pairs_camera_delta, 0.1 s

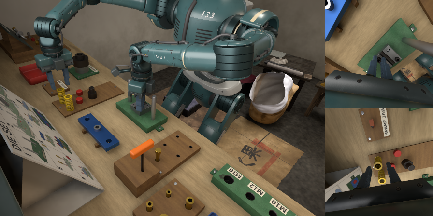R -380 -90 867, -7 79 61, 73 -37 57, 42. L -79 -6 842, -7 79 61, 29 -57 77, 12. Base. Camera 573, 7 -79 -61

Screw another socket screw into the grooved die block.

R: position x=+0 y=+0 z=+0 | L: position x=+0 y=-2 z=-1 rotation rx=+0.0 ry=-0.4 rz=-0.3 grip=+12 | base forward=+0 left=+0 turn_left=+0.0
